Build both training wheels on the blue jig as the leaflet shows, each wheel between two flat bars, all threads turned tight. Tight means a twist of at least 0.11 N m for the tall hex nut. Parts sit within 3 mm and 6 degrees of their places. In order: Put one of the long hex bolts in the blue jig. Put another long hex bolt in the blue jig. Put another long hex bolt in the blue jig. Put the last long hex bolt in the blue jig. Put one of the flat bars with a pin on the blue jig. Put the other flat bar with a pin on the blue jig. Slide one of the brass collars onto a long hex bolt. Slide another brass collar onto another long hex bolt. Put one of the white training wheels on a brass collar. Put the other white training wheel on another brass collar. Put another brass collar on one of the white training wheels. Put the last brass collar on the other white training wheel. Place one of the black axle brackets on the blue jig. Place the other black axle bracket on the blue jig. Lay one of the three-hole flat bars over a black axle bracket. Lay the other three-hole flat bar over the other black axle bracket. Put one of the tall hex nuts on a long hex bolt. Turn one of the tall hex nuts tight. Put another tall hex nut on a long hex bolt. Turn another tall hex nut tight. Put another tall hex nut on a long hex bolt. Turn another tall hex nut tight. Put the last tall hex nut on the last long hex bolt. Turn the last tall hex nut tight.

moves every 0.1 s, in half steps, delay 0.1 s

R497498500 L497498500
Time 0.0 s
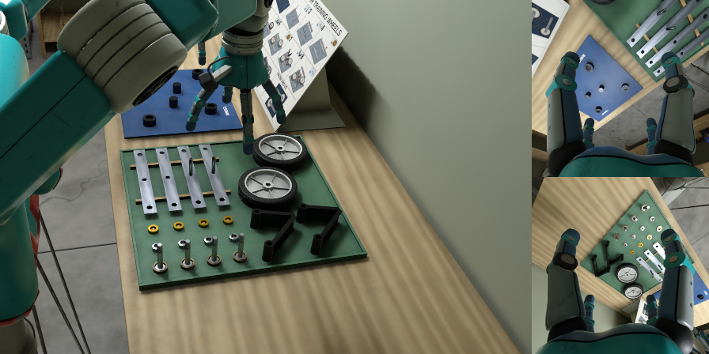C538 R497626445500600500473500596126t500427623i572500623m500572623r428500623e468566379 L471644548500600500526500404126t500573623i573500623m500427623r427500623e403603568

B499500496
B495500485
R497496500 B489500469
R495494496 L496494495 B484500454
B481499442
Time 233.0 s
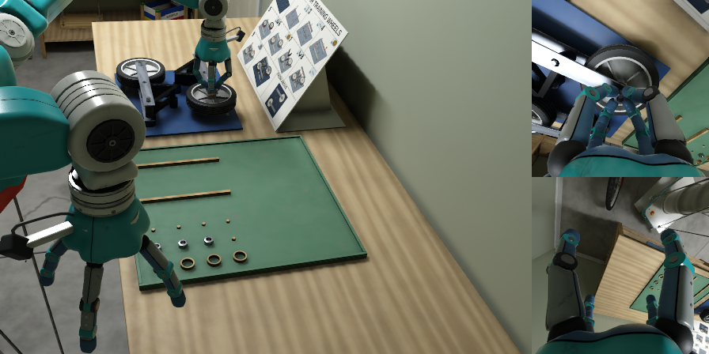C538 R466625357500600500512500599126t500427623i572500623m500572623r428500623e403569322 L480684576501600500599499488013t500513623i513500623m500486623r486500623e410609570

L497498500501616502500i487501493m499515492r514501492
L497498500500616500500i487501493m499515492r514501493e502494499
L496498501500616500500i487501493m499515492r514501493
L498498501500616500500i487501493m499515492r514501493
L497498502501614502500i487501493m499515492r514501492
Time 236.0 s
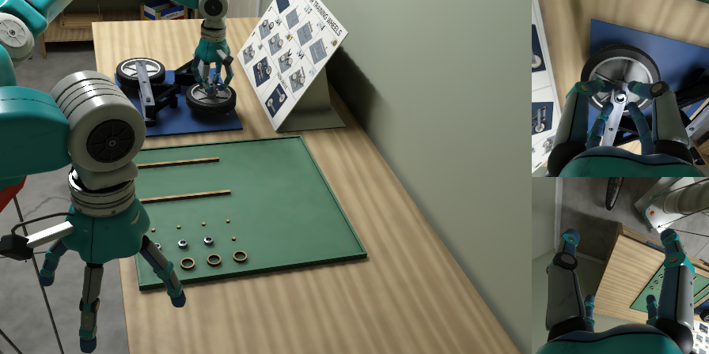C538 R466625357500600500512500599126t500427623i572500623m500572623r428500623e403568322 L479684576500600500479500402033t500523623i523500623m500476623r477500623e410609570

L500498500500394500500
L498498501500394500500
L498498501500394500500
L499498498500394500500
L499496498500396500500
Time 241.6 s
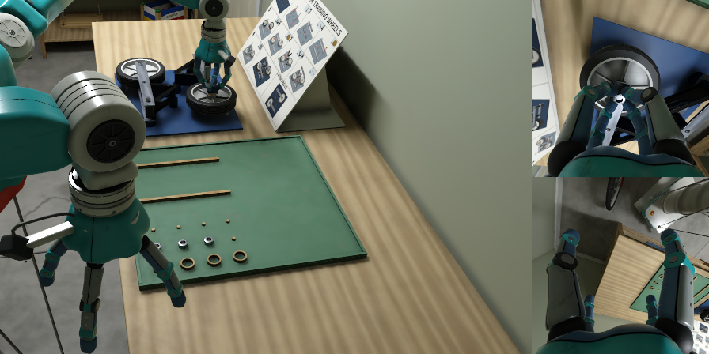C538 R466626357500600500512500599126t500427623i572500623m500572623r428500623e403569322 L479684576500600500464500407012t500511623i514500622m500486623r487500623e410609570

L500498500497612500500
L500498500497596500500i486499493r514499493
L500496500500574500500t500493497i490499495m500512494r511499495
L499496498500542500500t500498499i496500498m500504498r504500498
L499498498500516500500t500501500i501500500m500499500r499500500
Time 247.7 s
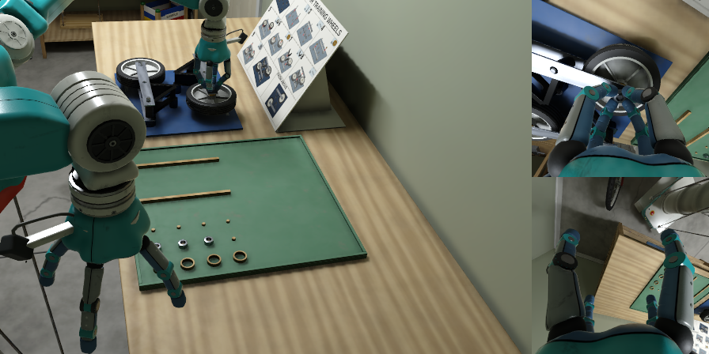C538 R466626357500600500512500599126t500427623i572500623m500572623r428500623e403569322 L479684576500600500597500477012t500512624i514500623m500487624r487500623e410610570

L498498501500614500500
L498498501500616500500
L498498501498616501500
L500498500498616501500
L500498500500616500500
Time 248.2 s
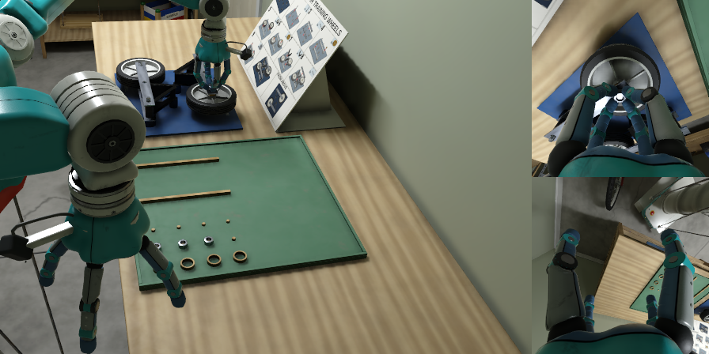C538 R466626357500600500512500599126t500427623i572500623m500572623r428500623e403569322 L479684576500600500527500404012t500512624i514500623m500487624r487500623e410610570

L498498501500616500500
L500498500499616498500i487500493m500519489
L500498500499616498500
L499498498500612500500
L499498498500596500500e503494498
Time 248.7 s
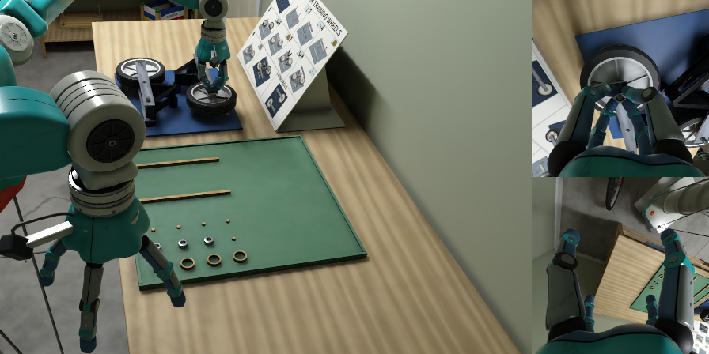C538 R466625357500600500512500599126t500427623i572500623m500572623r428500623e403569322 L479684576500600500429500429012t500512624i514500623m500487624r487500623e410610570

L500498500500576500500t500490495i490500496m500515493r510500495
L500498500500544500500t500497499i497500499m500505498r504500499
Lt500501500i501500500m500499500r499500500
Lt500502500i502500500m500498500r498500500
Lt500503499i503500499m500497499r497500499
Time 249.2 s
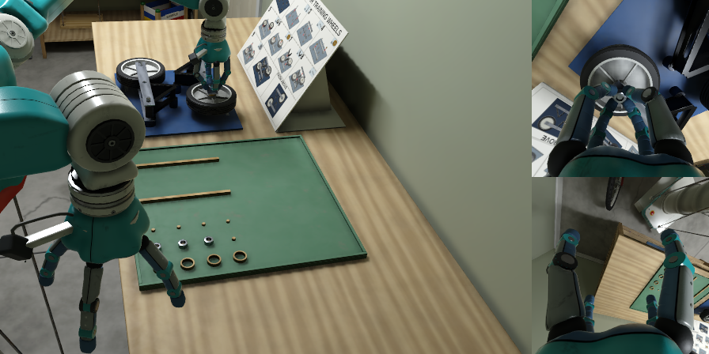C538 R466625357500600500512500599126t500427623i572500623m500572623r428500623e403569322 L479684576500600500405500468015t500514624i515500623m500485625r486500624e410610570

Lt500504499i504500499m500496499r496500499
Lt500511499i509500500m500491499r490500499
Lt500508500i506500501m500492500
Lm500495500r494500501
Lr498500501
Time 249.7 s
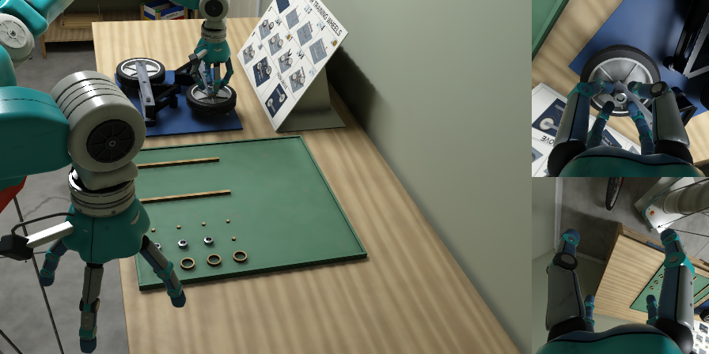C538 R466625357500600500512500599126t500427623i572500623m500572623r428500623e403569322 L479684576500600500405500468033t500523623i522500623m500477623r477500623e410610570

Li501500500
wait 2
L498494501500472500500
L498494501500440500500
L497494500500412500500
L497496500500396500500
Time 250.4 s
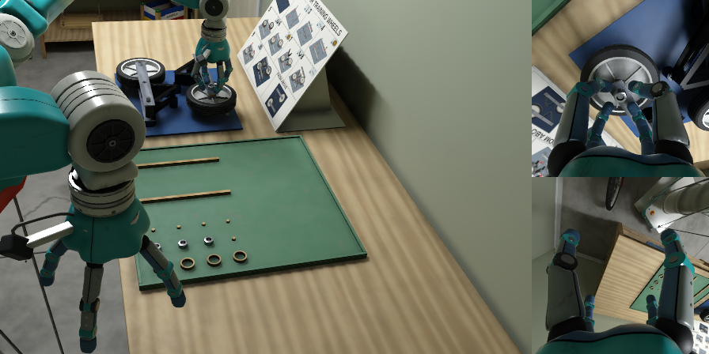C538 R466626357500600500512500599126t500427623i572500623m500572623r428500623e403569322 L479684576500600500419500442034t500524623i524500623m500477623r476500624e410610570

L500498500500388500500
L500498500500386500500
L498498501500384500500
L497498500500384500500
L497498500502384499500
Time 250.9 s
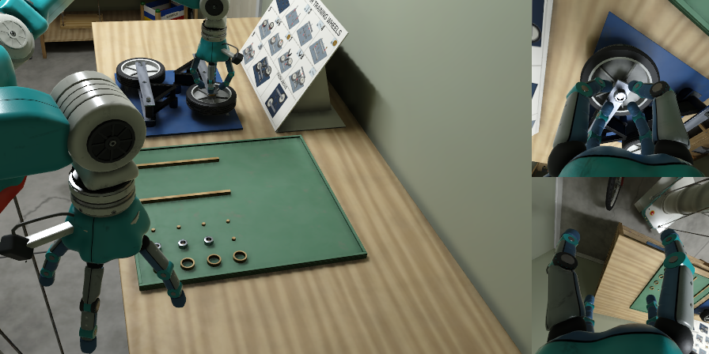C538 R466626357500600500512500599126t500427623i572500623m500572623r428500623e403569322 L479684576500600499509499400034t500524623i524500623m500477623r476500624e410610570

L498496501502384499500
L498496501500384500500
L498498501500384500500
L500498500500384500500
L500498500500386500500
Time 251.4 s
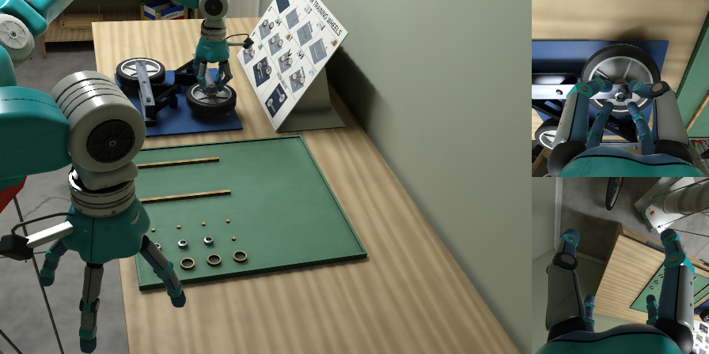C538 R466626357500600500512500599126t500427623i572500623m500572623r428500623e403569322 L479684577500600500592500460034t500524623i524500623m500477623r476500624e410610570

L499498498500384500500
L497498500500384500500
L498496501500384500500
L498496501500384500500
L500498500501386502500
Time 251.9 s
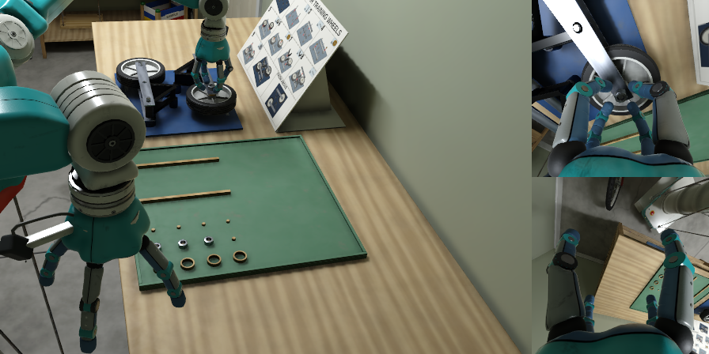C538 R466625357500600500512500599126t500427623i572500623m500572623r428500623e403569322 L479684577500600499579500561034t500524623i524500623m500477623r476500624e410610570

L500498500501386502500
L500498500500386500500
L498498501502384499500
L497496500500384500500
L497496500500384500500t500495500i495500500m500505500r505500500
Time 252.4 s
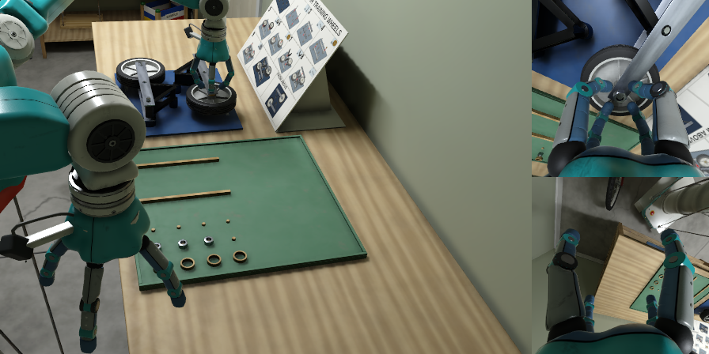C538 R466625357500600500512500599126t500427623i572500623m500572623r428500623e403569322 L479684577500600500486500599034t500524623i524500623m500477623r476500624e410610570

L498498501500384500500t500494500m500506500r506500500
L498498501500388500500t500494500i494500500r506500500
L498498501500404500500t500494500i494500500m500506500r506500500
L498498501500424500500t500494500i494500500m500506500r506500500
L500498500500458500500t500494500i494500500m500506500r506500500
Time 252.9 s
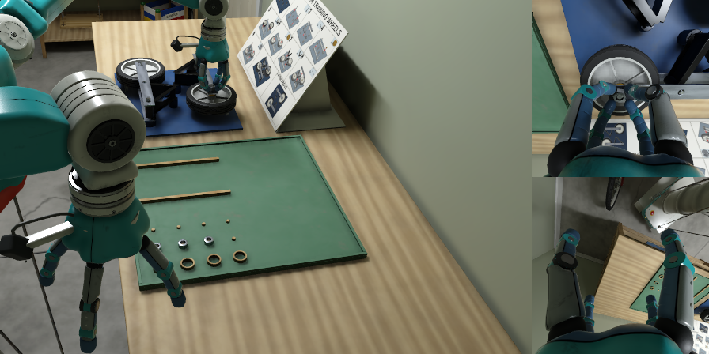C538 R466626357500600500512500599126t500427623i572500623m500572623r428500623e403569322 L479684577500600500410500545020t500516624i517500624m500483624r483500624e410610570

L499498498500490500500t500494499i494500499m500502499r507500499
L497498500500526500500t500499499i499500499r507500499
L498498501500556500500t500495498i495500498m500507497r505500498
L500498500500586500500t500492496i489500495m500514494r510500494
L499498498500606500500t500490495i486500493m500516493r511500493e503494498
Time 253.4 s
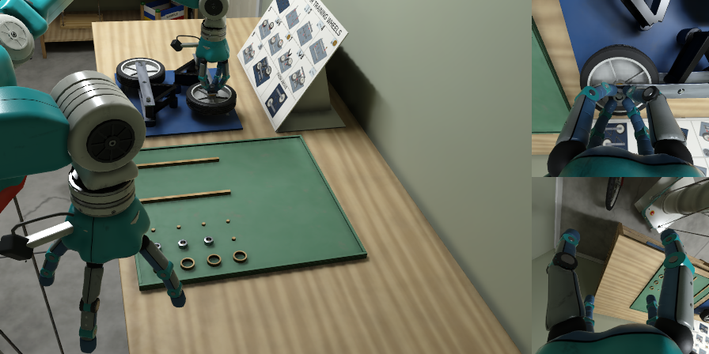C538 R466626357500600500512500599126t500427623i572500623m500572623r428500623e403569322 L479684577500600500419500558016t500514624i515500624m500484624r488500624e410610570

L499498498500614500500
L499496498500614500500r511500494
L497498500500616500500m500514494r510500495
L497498500500616500500
L497496500500616500500
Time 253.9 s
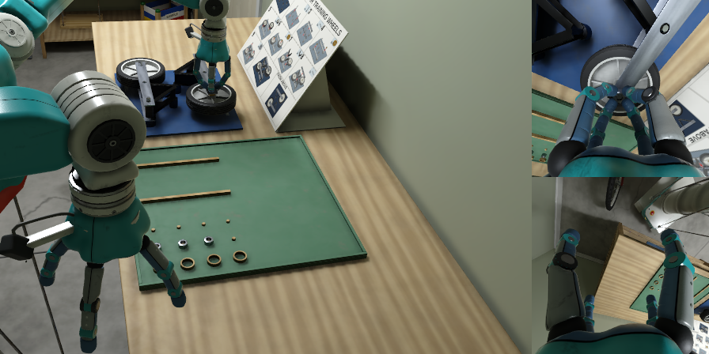C538 R466626357500600500512500599126t500427623i572500623m500572623r428500623e403569322 L479684577500600500510500599014t500513623i514500624m500485624r488500623e410609570

L498498501500616500500t500490495i485500492m501516491r512500493
L498498501500616500500t500491495i486500493m501515492r511500494
L498496501500614500500t500492496i487500494m501514493r510500495
L498496501500614500500m501513493
L498498501500616500500m501514493
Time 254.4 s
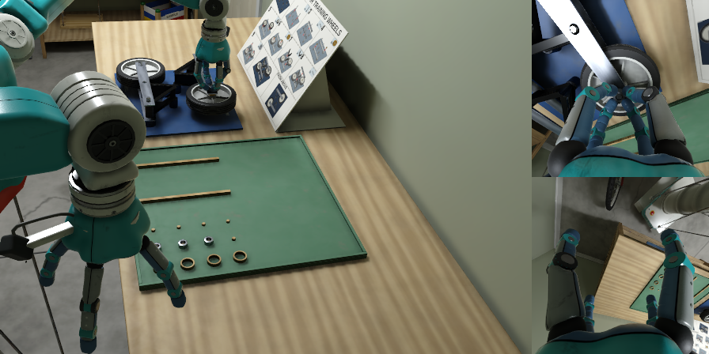C538 R466626357500600500512500599126t500427623i572500623m500572623r428500623e403569322 L480684576500600500592500540014t500513623i514500624m500485624r488500623e410610570

L497498500500616500500m501514493
L497498500498616501500
L498496501498616501500t500491495i485499492m501515492r511499494
L498496501499616498500t500491496i486499493m501515493r510499495
L498498501499614498500t500490495i484499492m501516492r512499494
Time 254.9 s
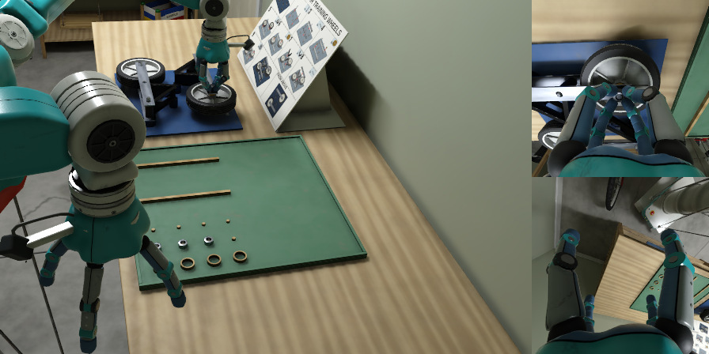C538 R466626357500600500512500599126t500427623i572500623m500572623r428500623e403569322 L479684576500600500579500439014t500513623i514500624m500485624r488500623e410610570

L498498501500616500500t500492496i487499493m501514493r509499495
L500498500500616500500t500491496i486499493m502514493r510499495
L500498500500616500500t500491495i485499492m502515492r511499494
L500496500498614501500t500490494i484499491m502517491r512499493
L499496498498616501500i484499491m502517491r512499493
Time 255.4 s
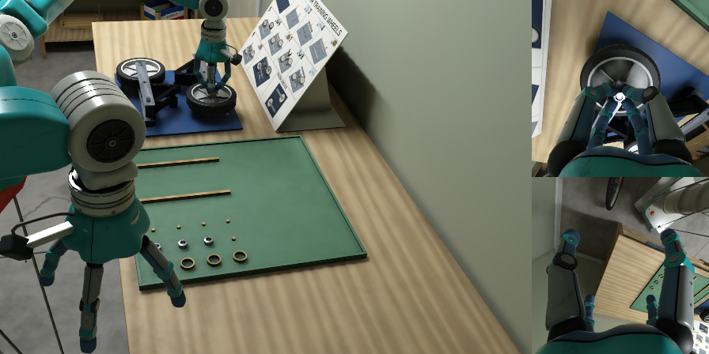C538 R466625357500600500512500599126t500427623i572500623m500572623r428500623e403569322 L479684576500600500485500401014t500513623i514500624m500485624r488500623e410610570

L500498500500616500500t500489495i483499491m502517491r513499493
L500496500499612498500i484499491m502517491r513499493
L499496498500596500500i483499491m502518491r514499493
L499496498500574500500t500492496i487499493m502514493r510499495
L499496498500544500500t500497498i495500498m501505498r504500498
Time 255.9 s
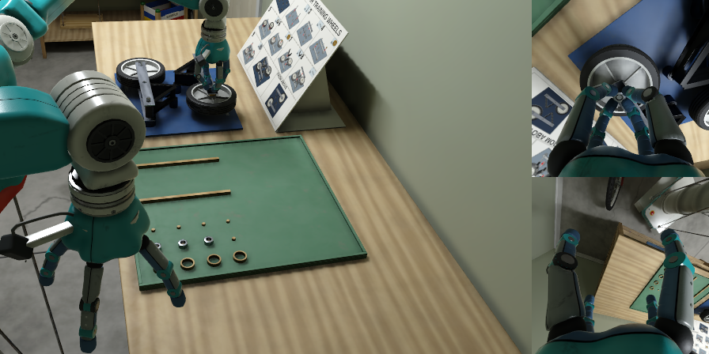C538 R466625357500600500512500599126t500427623i572500623m500572623r428500623e403569322 L479684577500600500410500456014t500513624i514500623m500485624r488500623e410610570

Lt500501500i501500500m500499500r499500500
Lt500502500i502500500m500498500r498500500
Lt500503500i503500500m500497500r497500500
Lt500504499i504500499m500496499r496500499
Lt500509499i508500499m500492499r490500499
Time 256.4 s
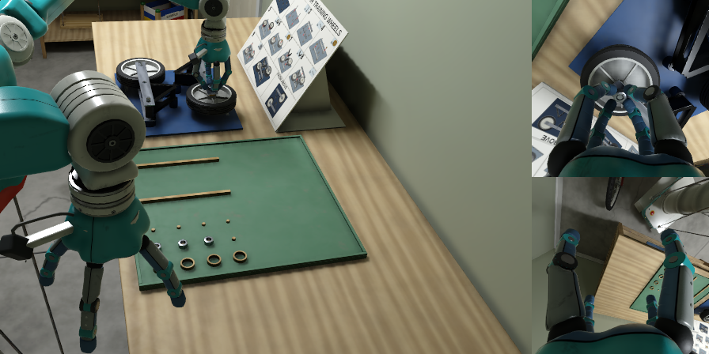C538 R466625357500600500512500599126t500427623i572500623m500572623r428500623e403569322 L479684576500600500405500468020t500516624i516500624m500483624r485500624e410610570

L498498501t500507500i507500500m500494500
Lt500505500m500496500r493500500
hold
Li501500500
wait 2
L497498500500472500500
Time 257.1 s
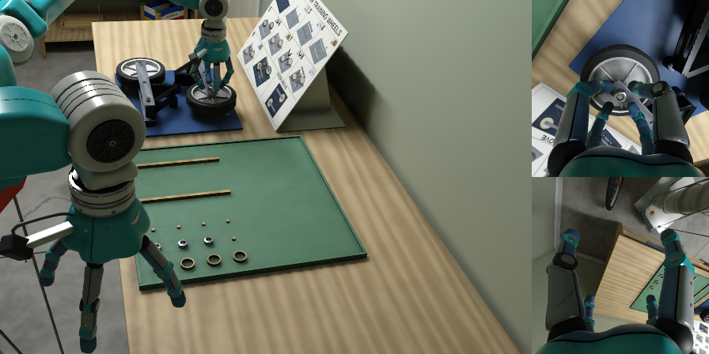C538 R466626357500600500512500599126t500427623i572500623m500572623r428500623e403569322 L479684576500600500405500468034t500524623i524500623m500477624r476500623e410610570

L499496498500442500500
L500496500500414500500
L500498500500396500500
L498498501500388500500
L498498501500386500500
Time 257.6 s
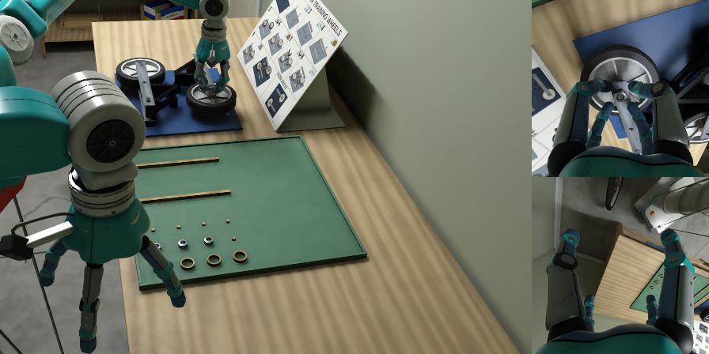C538 R466626357500600500512500599126t500427623i572500623m500572623r428500623e403569322 L479684576500600500439500421034t500524623i524500623m500477624r476500623e410611570

L498496501502386499500
L497498500502386499500
L497498500500386500500
L498498501500386500500
L500498500500386500500
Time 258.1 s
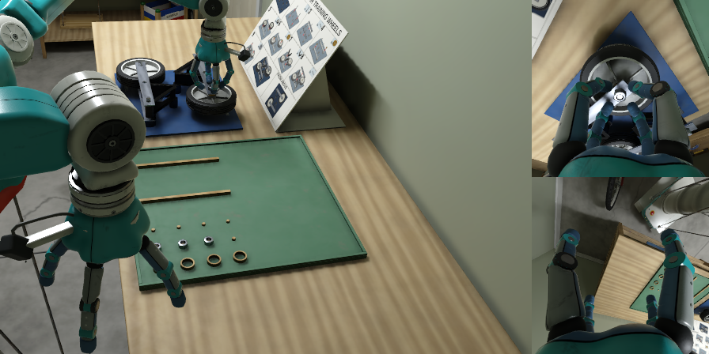C538 R466626357500600500512500599126t500427623i572500623m500572623r428500623e403569322 L479684576500600500538500408034t500524623i524500623m500477624r476500623e410610570

L500496500500386500500
L497496500500384500500
L498498501502384499500
L498498501503386500500
L498498501500386500500
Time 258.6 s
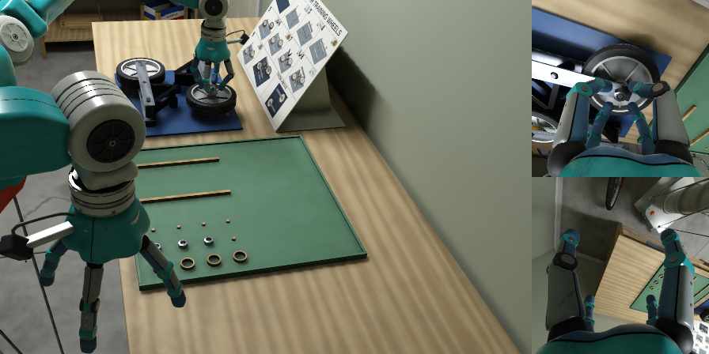C538 R466625357500600500512500599126t500427623i572500623m500572623r428500623e403569322 L479684576500600500599500489034t500524623i524500623m500477624r476500623e410610570

L499498498500384500500
L497498500500386500500
L500496500500386500500
L498496501500386500500
L500498500500386500500
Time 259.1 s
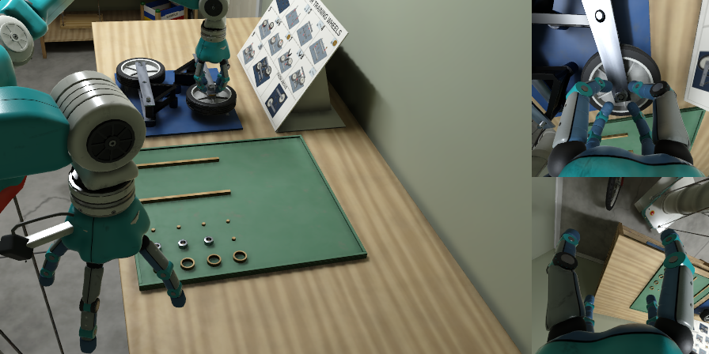C538 R466625357500600500512500599126t500427623i572500623m500572623r428500623e403569322 L479684576500600500559500581034t500524623i524500623m500477624r476500623e410610570

L498498501500388500500
L498498501500404500500
L497498500500426500500t500496500i496500500m500505500r503500501
L499498498500458500500t500495500i495500500m500506500r504500501
Lt500495500i495500500r505500500
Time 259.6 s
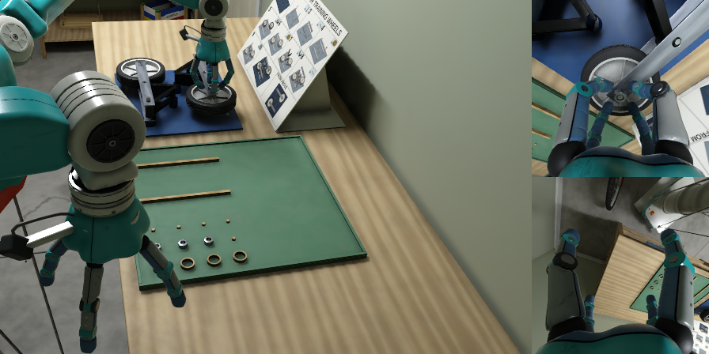C538 R466626357500600500512500599126t500427623i572500623m500572623r428500623e403569322 L479684576500600499473501596033t500523623i523500623m500477624r476500623e410610570

L498498501500498500500t500495500i495500500m500506500r506500500
L498498501t500495500i495500500m500506500r506500500
Lt500495500i495500500m500506500r506500500
Lt500495500i494500500m500507500r506500500
Lt500495500i494500500m500502499r507500499
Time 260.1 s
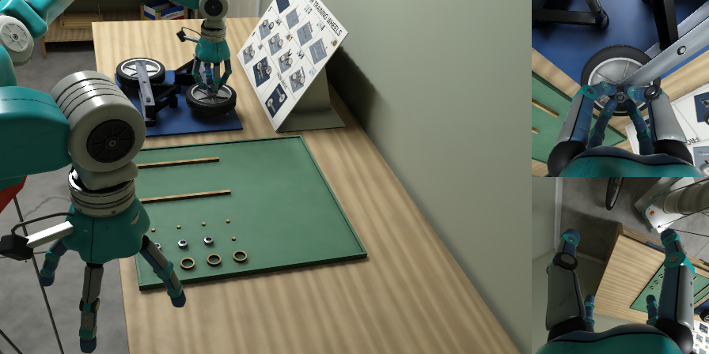C538 R466626357500600500512500599126t500427623i572500623m500572623r428500623e403569322 L479684577500600499466501594016t500515623i516500623m500485624r484500624e410610570

Lt500498499i496500498m500505497r505500498
Lt500494497i491500495m500511494r510500495
Lt500491494i486500491m500517491r515500491
Lt500490494i484500491m500517490r517500490
L498496501500504500500m500517491r516500491
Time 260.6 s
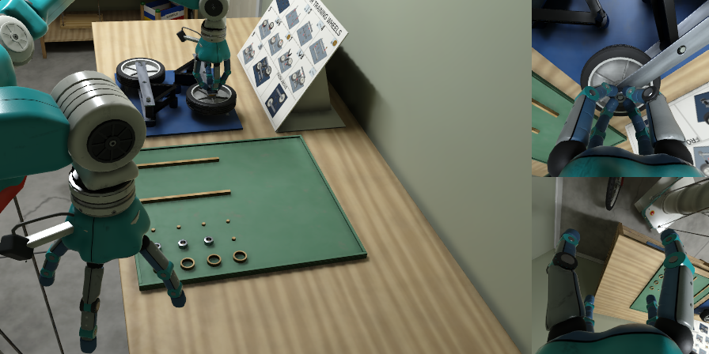C538 R466626357500600500512500599126t500427623i572500623m500572623r428500623e403569322 L479684576500600499466501594012t500513623i514500623m500487624r486500624e410610570

L498496501500526500500i485500492m500516491
L499496498500554500500
L497496500500580500500
L498496501500598500500
L498496501500608500500
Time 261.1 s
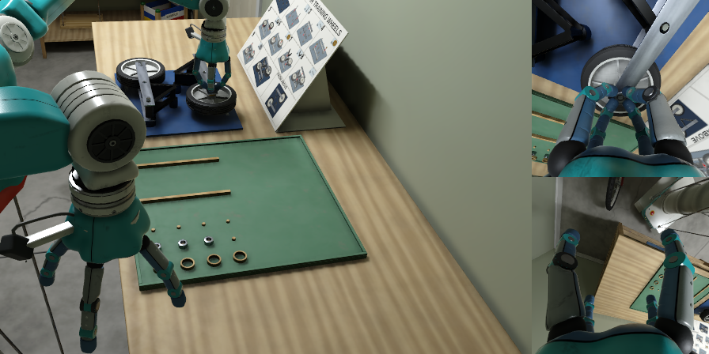C538 R466626357500600500512500599126t500427623i572500623m500572623r428500623e403569322 L479684576500600499511501599012t500513623i514500623m500487623r486500623e410611570

L499496498500610500500
L499496498500610500500
L497496500499610498500e502494499
L498496501499610498500
L500496500500608500500
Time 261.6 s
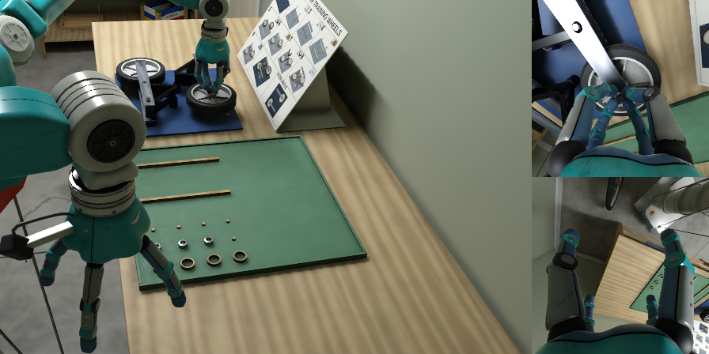C538 R466626357500600500512500599126t500427623i572500623m500572623r428500623e403569322 L479684576500600500590500544012t500513623i514500623m500487623r486500623e410611570

L499496498500608500500
L497496500500610500500
L497496500500610500500
L497496500500608500500
L499496498498608501500
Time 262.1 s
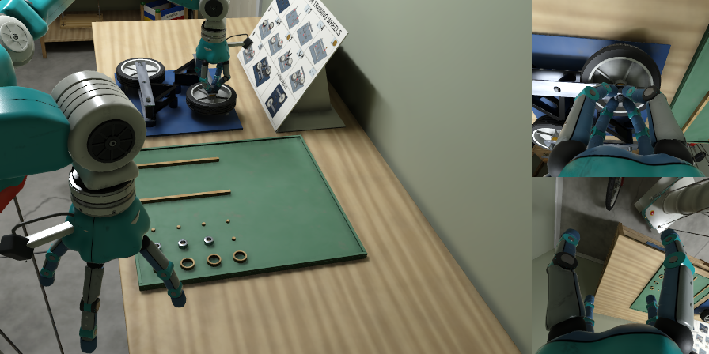C538 R466626357500600500512500599126t500427623i572500623m500572623r428500623e403569322 L479684576500600500585500447012t500513623i514500623m500487623r486500623e410611570

L497496500498608501500
L500496500499610498500
L500496500499610498500
L499496498500610500500
L497496500500608500500
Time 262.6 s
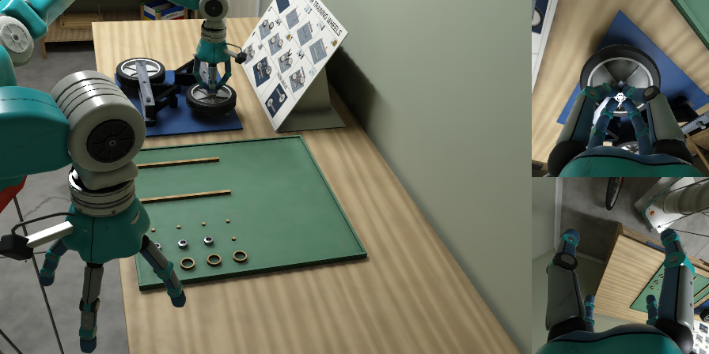C538 R466625357500600500512500599126t500427623i572500623m500572623r428500623e403569322 L479684576500600500502500400013t500513623i513500623m500487623r487500623e410611570

L499496498500592500500i487500492r513500493
L500498497498572501500i485500492m500516492r510500495
L499498498498542501500
Lr513500493
hold
